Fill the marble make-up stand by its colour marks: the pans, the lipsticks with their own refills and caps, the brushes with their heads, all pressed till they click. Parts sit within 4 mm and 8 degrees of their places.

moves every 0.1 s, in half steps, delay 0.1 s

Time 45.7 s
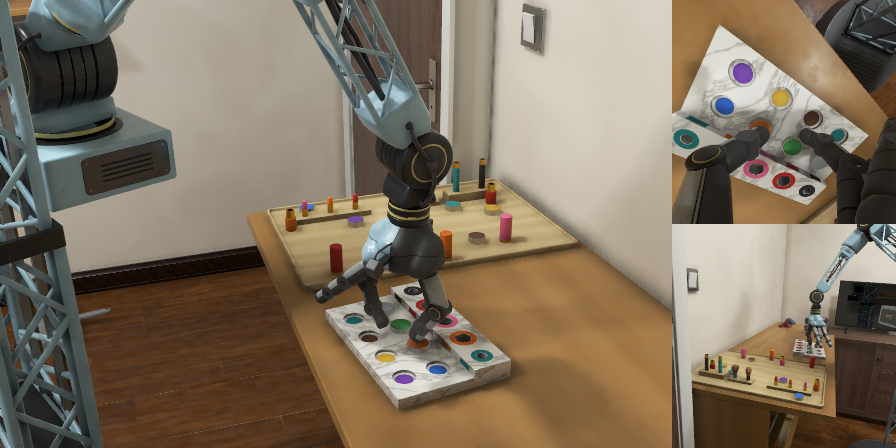C524 R517659520493600506419491558038t500469675i530625657m500531678r470622660e466492489

R496532502r500503497e516526491
Rt500495503e512526486
Rt500493504
Rt500492505
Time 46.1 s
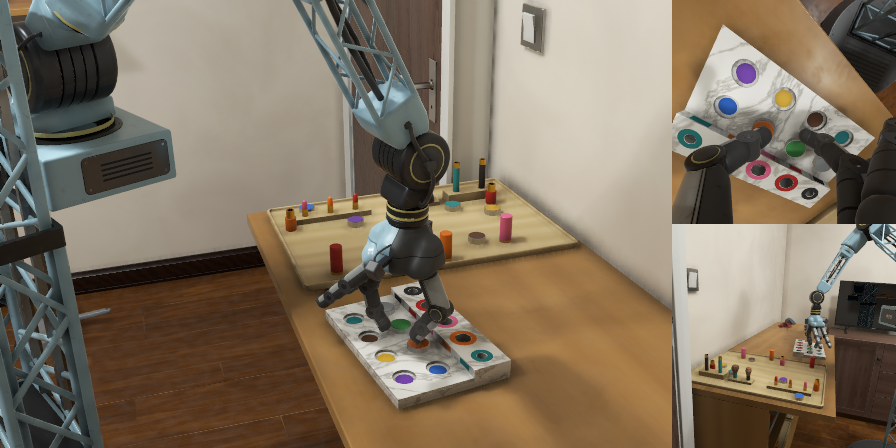C524 R518660519495600504419494558036t500471673i530625657m500531678r470621660e468492491

Rt500491505r500503497
R495520504t500490505
R495508504t500489506
R496484502r500503497
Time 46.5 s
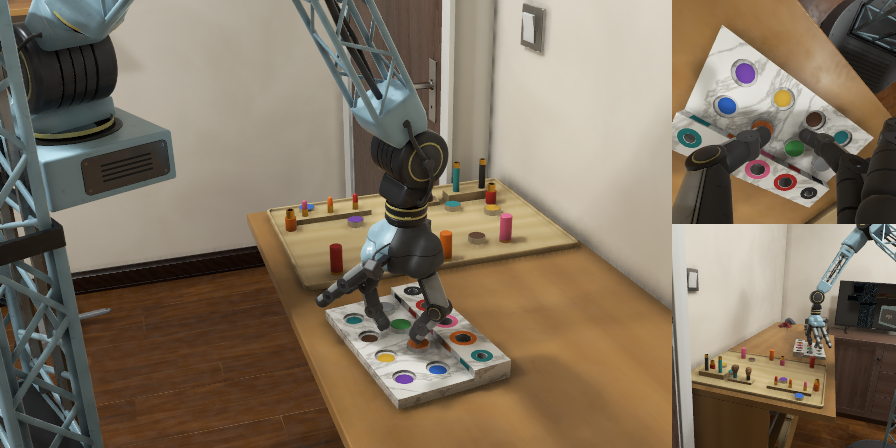C524 R518659520495600504419494558038t500470674i530625657m500531678r470620661e467491492

R501460506t500489504m500501500
R514442529502496504500t500495501r500503497
R528440562502490501500t500502498r500503497
R542454591500486500500t500505497m500501500r500506495
